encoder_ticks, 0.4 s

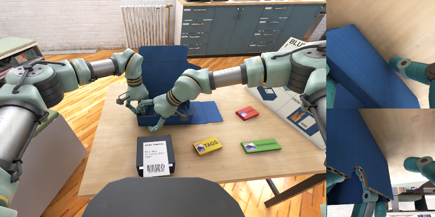R joints 102 22 -116 102 -92 35 112, 506 56 833, 14 58 -80, -73 60 32, 75, tips 0 -42 146, 36 21 146, -46 26 146. L joints 91 19 -99 69 -110 100 102, 573 103 800, -10 -6 -99, 11 99 -7, 21, tips 0 21 145, 16 -11 144, -13 -7 143. Torso joints 244. Base. Head 0 44. Camera 102 0 1283, 72 0 -70, 0 -100 0
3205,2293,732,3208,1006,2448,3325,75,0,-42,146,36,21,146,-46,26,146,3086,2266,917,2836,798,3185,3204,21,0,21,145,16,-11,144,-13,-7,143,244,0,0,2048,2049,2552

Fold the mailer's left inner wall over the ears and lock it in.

3199,2268,712,3178,1019,2487,3319,60,0,-42,147,37,21,146,-10,-9,131,3085,2261,916,2821,800,3187,3194,20,0,21,145,15,-9,144,-13,-8,143,243,0,0,2048,2047,2551
